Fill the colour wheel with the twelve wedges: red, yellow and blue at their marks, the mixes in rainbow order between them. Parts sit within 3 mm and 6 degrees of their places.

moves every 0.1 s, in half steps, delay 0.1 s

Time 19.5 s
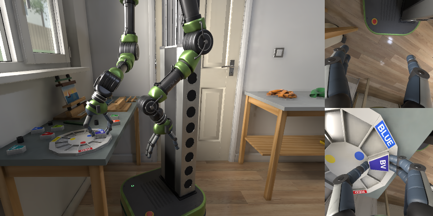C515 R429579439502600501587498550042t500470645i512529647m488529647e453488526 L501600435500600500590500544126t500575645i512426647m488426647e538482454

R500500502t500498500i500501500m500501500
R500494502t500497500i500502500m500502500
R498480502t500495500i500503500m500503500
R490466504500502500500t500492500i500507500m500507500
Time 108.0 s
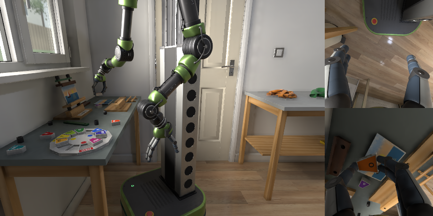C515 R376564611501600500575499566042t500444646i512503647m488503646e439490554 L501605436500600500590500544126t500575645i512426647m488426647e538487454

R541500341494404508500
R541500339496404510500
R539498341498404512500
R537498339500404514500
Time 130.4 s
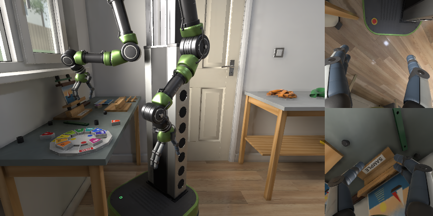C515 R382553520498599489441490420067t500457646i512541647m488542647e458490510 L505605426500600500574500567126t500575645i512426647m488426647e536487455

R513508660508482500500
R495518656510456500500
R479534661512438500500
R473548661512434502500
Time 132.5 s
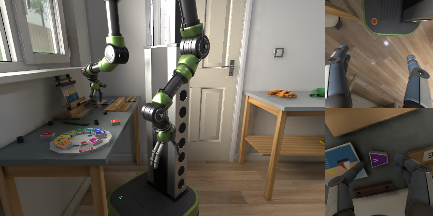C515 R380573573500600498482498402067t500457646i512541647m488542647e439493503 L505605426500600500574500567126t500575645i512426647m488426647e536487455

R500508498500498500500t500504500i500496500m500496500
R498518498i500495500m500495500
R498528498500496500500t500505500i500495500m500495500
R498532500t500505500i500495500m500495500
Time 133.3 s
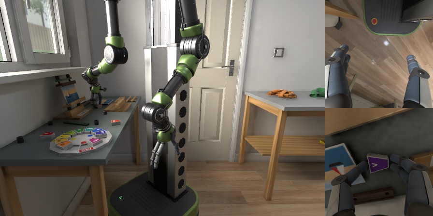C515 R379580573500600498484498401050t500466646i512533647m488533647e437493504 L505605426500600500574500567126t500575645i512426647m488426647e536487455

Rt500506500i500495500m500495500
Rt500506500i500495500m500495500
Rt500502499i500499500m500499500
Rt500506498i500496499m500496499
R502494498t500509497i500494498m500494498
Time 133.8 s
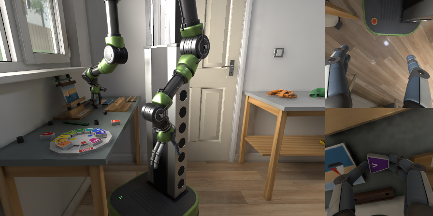C515 R379580573500600498484498401043t500469646i512530647m488530647e437493504 L505605426500600500574500567126t500575645i512426647m488426647e536487455

R502484498t500510497i500493498m500493498
R502468496t500509498i500492498m500492498
R502450494500502502500
R511432472502506504500
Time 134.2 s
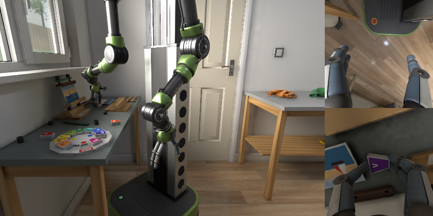C515 R379577573500600498484498401042t500471645i512530646m488530646e438493504 L505605426500600500574500567126t500575645i512426647m488426647e536487455

R522416437502512506500
R535408399502524504500
R544406371498538502500
R542424355494550496500
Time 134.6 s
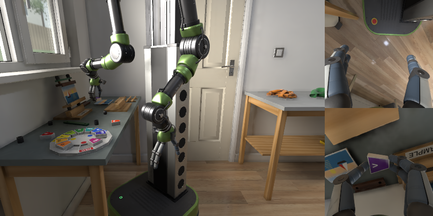C515 R383563561497600499474499403042t500471645i512530646m488530646e448491497 L505605426500600500574500567126t500575645i512426647m488426647e536487455

R531456347490558488500
R511496342492556484500
R491532334498544486500
R481552331506526496500
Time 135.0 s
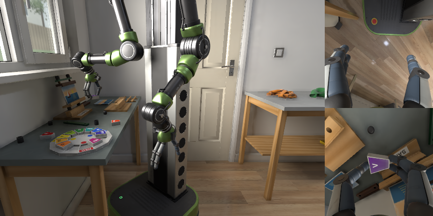C515 R388556534501600496445497416042t500471645i512530646m488530646e460489501 L505605426500600500574500567126t500575645i512426647m488426647e536487455

R483558334510506508500
R493554340511496518500
R521542345503496522500
R556524356493504524500
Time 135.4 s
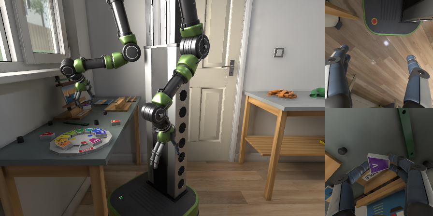C515 R385565506496600503441500419042t500471645i512530646m488530646e456490515 L505605426500600500574500567126t500575645i512426647m488426647e536487455

R600498381479528521500
R633474408466552513500
R650454425456572501500
R648442425454580491500
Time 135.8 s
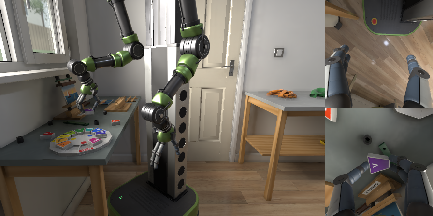C515 R401565486483598494428484432042t500471645i512530646m488530646e458487531 L505605426500600500574500567126t500575645i512426647m488426647e536487455

R621438410465574483500
R589446387481560477500
R550464356501540474500
R525482333517526473500
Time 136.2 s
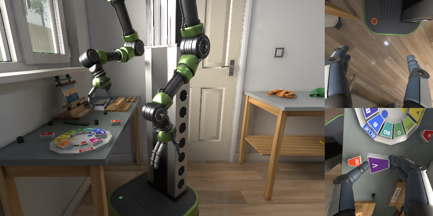C515 R420555470486598483407481470042t500471645i512530646m488530646e456482548 L505605427500600500574500567126t500575645i512426647m488426647e536487455

R521500325527522477500
R529516331528524483500
R546536359518532489500
R555550392506536496500
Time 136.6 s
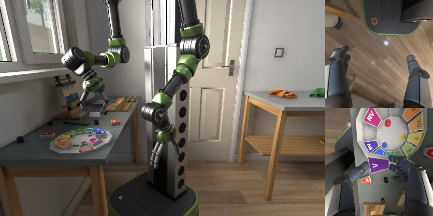C515 R425556441496600499402496482042t500471645i512530646m488530646e437492524 L505605426500600500574500567126t500575645i512426647m488426647e536487455

R546560433500532498500
R531562463496520498500
R514558486496510498500
R504550494
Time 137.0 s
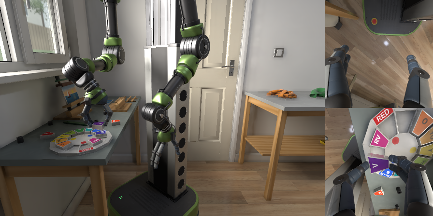C515 R432566429497600501400497498042t500471645i512530646m488530646e433493512 L505605426500600500574500567126t500575645i512426647m488426647e536487455

R500538498498502500500
R500528500
hold
hold
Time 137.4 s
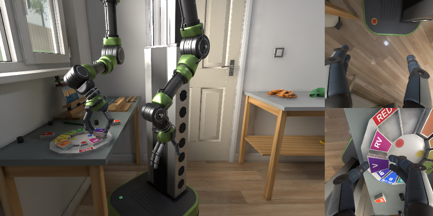C515 R432572429498600500400498500042t500471645i512530646m488530646e432493511 L505605426500600500574500567126t500575645i512426647m488426647e536487455

hold
R500500502
hold
hold
R500500502
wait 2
R500500502
R500504502
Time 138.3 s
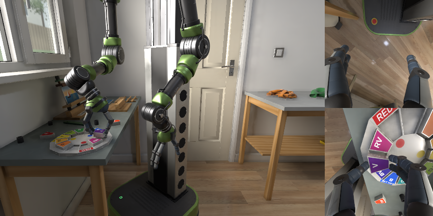C515 R432573429497600500400497500042t500471645i512530646m488530646e432493511 L505605426500600500574500567126t500575645i512426647m488426647e536487455

R502508502
R502514500
R502520500
R500522500
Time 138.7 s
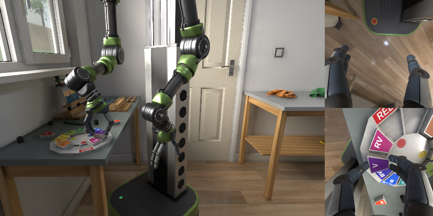C515 R432575429497600500400497500042t500471645i512530646m488530646e432493510 L505605426500600500574500567126t500575645i512426647m488426647e536487455

R500520500
R500516500
R500512502
hold
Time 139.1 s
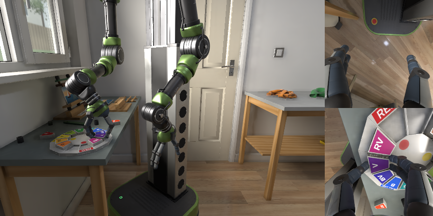C515 R432578429497600500400497500042t500471645i512530646m488530646e432493509 L505605426500600500574500567126t500575645i512426647m488426647e536487455

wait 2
R500504500t500505499i500495499m500495499
Rt500501500i500499500m500499500
R500500502t500499500i500501500m500501500
R500494502t500497500i500502500m500502500
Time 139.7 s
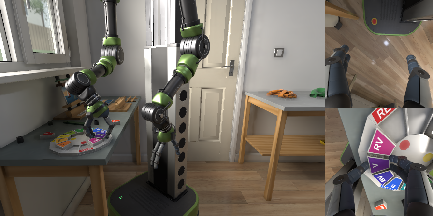C515 R432579429498600500400498500043t500471645i512530646m488530646e432493509 L505605426500600500574500567126t500575645i512426647m488426647e536487455

R500480506t500496500i500503500m500503500
R502466512500498500500t500493500i500506500m500506500
R503456540500494500500t500489500i500510500m500510500
R504452574500488500500
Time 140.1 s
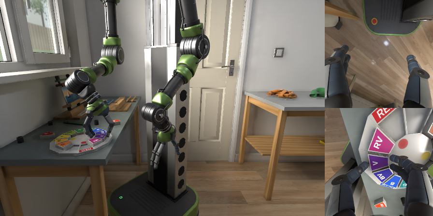C515 R432576430498600500400498499050t500466645i512533647m488533647e432493510 L505605426500600500574500567126t500575645i512426647m488426647e536487455

R508458616500484500500
R508468646500480500500
R511482664500476500500
R511492668502476500500
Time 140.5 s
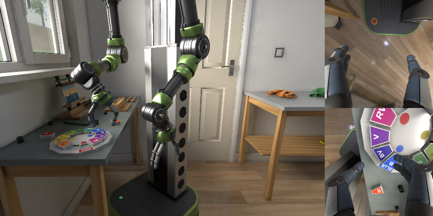C515 R433569446498600499400498491067t500457645i512541647m488541647e436492527 L505605426500600500574500567126t500575645i512426647m488426647e536487455

R511504660502476500500
R510512646502478500500
R507520610502484500500
R506522570502490500500
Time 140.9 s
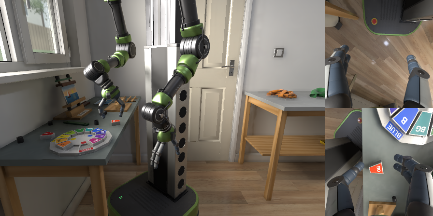C515 R435569474498600499403498477067t500457645i512542647m488542647e445484548 L505605426500600500574500567126t500575645i512426647m488426647e536487455

R501522534
R500518514
R498512502
hold
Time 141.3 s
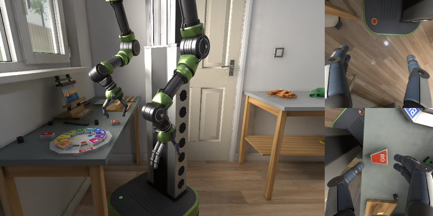C515 R436572484498600499404498473067t500457645i512542647m488542647e449481552 L505605426500600500574500567126t500575645i512426647m488426647e536487455

hold
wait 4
R500498498
hold
hold
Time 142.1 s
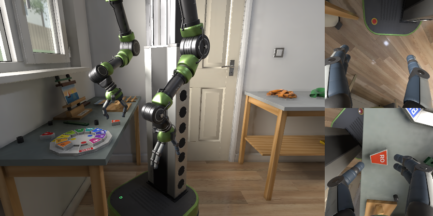C515 R436573484498600500404498473067t500457645i512542647m488542647e449481552 L505605426500600500574500567126t500575645i512426647m488426647e536487455

hold
R500508498t500504500i500496500m500496500
R500518498t500505500i500495500m500495500
R500530498t500505500i500495500m500495500
R500534500t500505500i500495500m500495500
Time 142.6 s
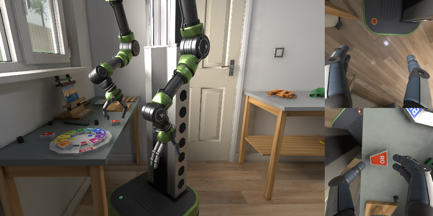C515 R436575483498600500404498473061t500461645i512538647m488538647e449482551 L505605426500600500574500567126t500575645i512426647m488426647e536487455

R500530500t500505500i500495500m500495500
R500524500t500505500i500495500m500495500
Rt500505500i500495500m500495500
Rt500505500i500495500m500495500
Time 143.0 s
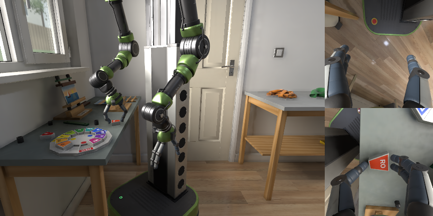C515 R436579483498600500404498473051t500466645i512534647m488534647e448483549 L505605426500600500574500567126t500575645i512426647m488426647e536487455

Rt500505500i500495500m500495500
Rt500505500i500495500m500495500
Rt500501500i500499500m500499500
Rt500504499i500497499m500497499
R500496500t500508498i500494498m500494498
R500486500t500509498i500493498m500493498
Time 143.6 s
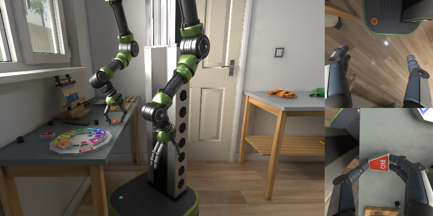C515 R436580483498600500404498473044t500469646i512530647m488530647e448483549 L505605426500600500574500567126t500575645i512426647m488426647e536487455

R500474498t500509498i500493499m500493499
R500460498
R496450484498492502500
R489448462496480502500
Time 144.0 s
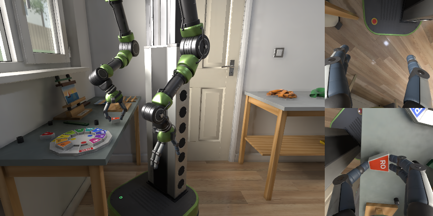C515 R436575483498600500404498473042t500470645i512529647m488529647e448482550 L505605426500600500574500567126t500575645i512426647m488426647e536487455

R478456431492464504500
R469470399488450504500
R462482375484438508500
R458492365482432511500
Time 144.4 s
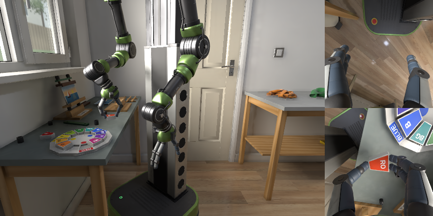C515 R433569473497600495410495456042t500470645i512529647m488529647e444485546 L505605426500600500574500567126t500575645i512426647m488426647e536487455

R458496361482428513500
R458498359484428512500
R458498359488428514500
R458498359492430514500
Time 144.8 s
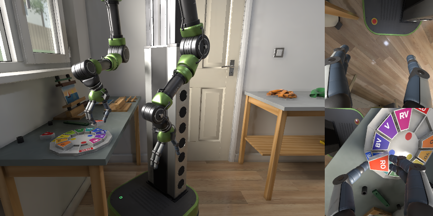C515 R425568449495598482437483424042t500470645i512529647m488529647e436491527 L505605426500600500574500567126t500575645i512426647m488426647e536487455

R458498359496430514500
R458498361500430514500
R462500375502438512500
R471506399506450510500
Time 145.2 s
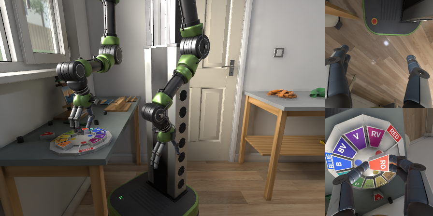C515 R416568421496597477480477405042t500470645i512529647m488529647e431493503 L505605426500600500574500567126t500575645i512426647m488426647e536487455

R480512431514466504500
R489518462526480499500
R496518484530492497500
R498516496522498497500
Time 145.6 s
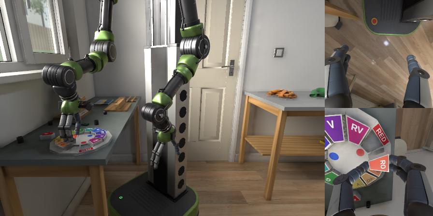C515 R413570410498599487500487401042t500470645i512529647m488529647e428490483 L505605426500600500574500567126t500575645i512426647m488426647e536487455

R500512500512500498500
hold
hold
hold
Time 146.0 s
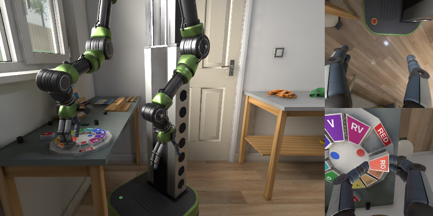C515 R413573409499600495501495400042t500470645i512529647m488529647e426487475 L505605426500600500574500567126t500575645i512426647m488426647e536487455

hold
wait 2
R500498504
hold
hold
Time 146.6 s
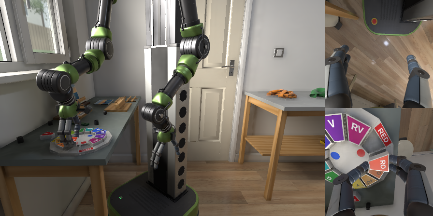C515 R413573410499600495500495400042t500470645i512529647m488529647e426487475 L505605426500600500574500567126t500575645i512426647m488426647e536487455

hold
hold
R500504502
R500508502502500500500
R500516502504500500500
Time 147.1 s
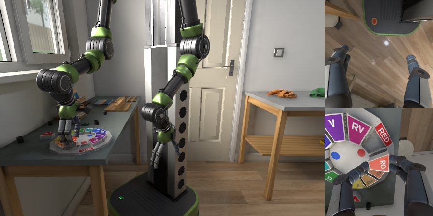C515 R413573410499600495500495400042t500470645i512529647m488529647e426487475 L505605426500600500574500567126t500575645i512426647m488426647e536487455

R500520502506500500500
R500522502
R500520500
R500516502
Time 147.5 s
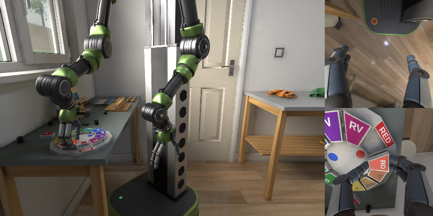C515 R413577410500600498500498400042t500470645i512529647m488529647e426485472 L505605426500600500574500567126t500575645i512426647m488426647e536487455

R500510502500500500500
R500504502
hold
hold
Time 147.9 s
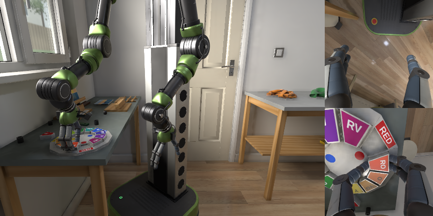C515 R413579410500600498500498400042t500470645i512529647m488529647e426485470 L505605426500600500574500567126t500575645i512426647m488426647e536487455

hold
R500500502t500504499i500496499m500496499
Rt500501500i500499500m500499500
R500498502498500500500t500498500i500502500m500502500
R500492502496500500500t500497500i500503500m500503500
R498478504494498500500t500496500i500504500m500504500
R494464508492492502500t500492500i500508500m500508500
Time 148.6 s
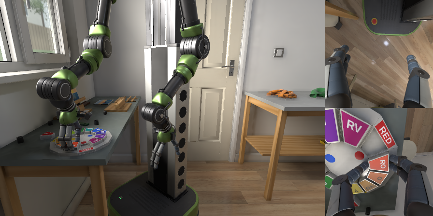C515 R413578410500600497501497400047t500468645i512532647m488532647e426485471 L505605426500600500574500567126t500575645i512426647m488426647e536487455

R477456521494474502500t500490500i500510500m500510500
R455454535496454504500
R428458552500430504500
R410468565504412504500
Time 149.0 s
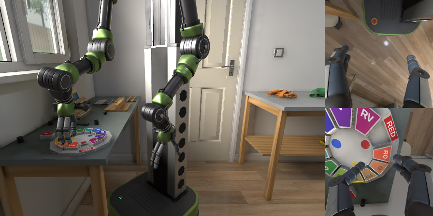C515 R408571413499600493518493402066t500458645i512541647m488541647e427488479 L505605426500600500574500567126t500575645i512426647m488426647e536487455

R398480573508400504500
R394492575508394504500
R392498577508394504500
R392500577506394502500
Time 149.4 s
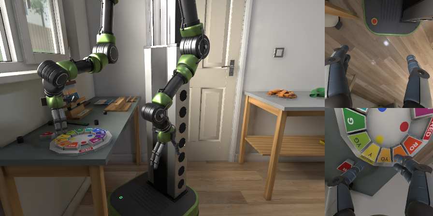C515 R393568424501600496564496423067t500457645i512542647m488542647e427492493 L505605426500600500574500567126t500575645i512426647m488426647e536487455

R396504573502398502500
R406510565500408502500
R429518548498430504500
R455524531498454504500
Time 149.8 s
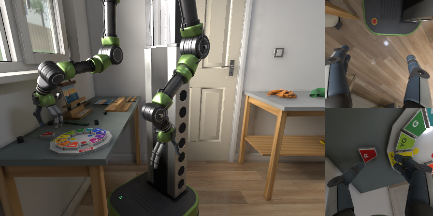C515 R375568436503600500596497473068t500457645i512542647m488542647e430493506 L505605426500600500574500567126t500575645i512426647m488426647e536487455

R478524515498476502500
R492520506
hold
hold
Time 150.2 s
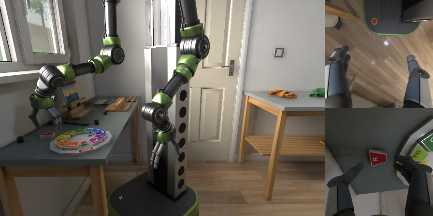C515 R369572440502600500600498494068t500457645i512542647m488542647e432493508 L505605426500600500574500567126t500575645i512426647m488426647e536487455

hold
hold
R502508500t500505500i500495500m500495500
R500518500
R500530500t500505500i500495500m500495500
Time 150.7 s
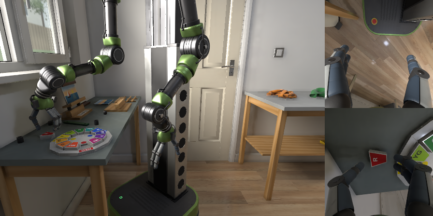C515 R369573440502600499600498494064t500459645i512540647m488540647e432493508 L505605426500600500574500567126t500575645i512426647m488426647e536487455

R500534500t500505500i500495500m500495500
R500530500t500505500i500495500m500495500
R500522500t500505500i500495500m500495500
Rt500505500i500495500m500495500
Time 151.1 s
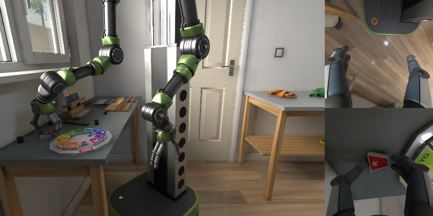C515 R369578440502600500600498494054t500464645i512535647m488535647e430493507 L505605426500600500574500567126t500575645i512426647m488426647e536487455

R502506502t500505500i500495500m500495500
Rt500505501i500494500m500494500
Rt500501501i500494500m500494500
Rt500502499i500498499m500498499
Rt500506498i500496499m500496499
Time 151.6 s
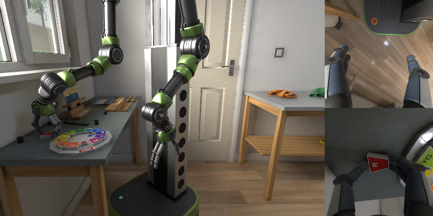C515 R369580440502600499600498494044t500469646i512530647m488530647e430493506 L505605426500600500574500567126t500575645i512426647m488426647e536487455

R500496500t500510497i500494498m500494498
R500486500
R500472500500502500500t500509498i500493498m500493498
R502458502
R506450498502512500500
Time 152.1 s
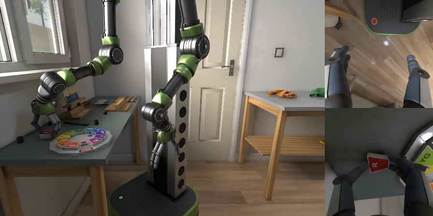C515 R369578440502600499600498493042t500470645i512529647m488529647e431493507 L505605426500600500574500567126t500575645i512426647m488426647e536487455

R514446494502530500500i500493499m500493499
R526454487502556500500
R537468481500582500500
R545482477498600502500
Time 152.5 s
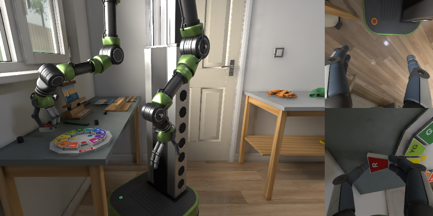C515 R371570439502600500597498478042t500470645i512529647m488529647e431493507 L505605426500600500574500567126t500575645i512426647m488426647e536487455

R551492476496610502500
R553496476488612502500
R553498476478614501500
R553500478472614499500
